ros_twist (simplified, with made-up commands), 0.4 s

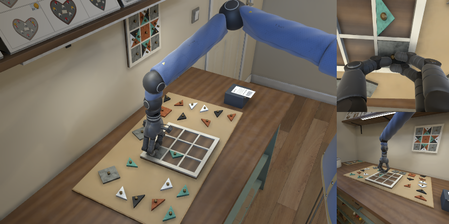R 817 -221 34, 0 2 -100, 19 98 2, 0, tips 0 -14 159, 15 13 162, -15 3 157. Base. Camera 444 764 1004, 24 -77 -58, -96 -29 -1

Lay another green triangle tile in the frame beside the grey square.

twist: {linear: {x: 0.034, y: 0.038, z: 0.043}, angular: {x: -0.01, y: 0.00, z: 0.14}}
gripper: {position: 0.019}
thumb: {thumb_x: 0.000, thumb_y: -0.018, thumb_z: 0.000}
index: {index_x: 0.000, index_y: 0.017, index_z: -0.001}
middle: {middle_x: 0.000, middle_y: 0.036, middle_z: 0.006}
cmd_vel: {linear: {x: 0.000, y: 0.000}, angular: {z: 0.000}}
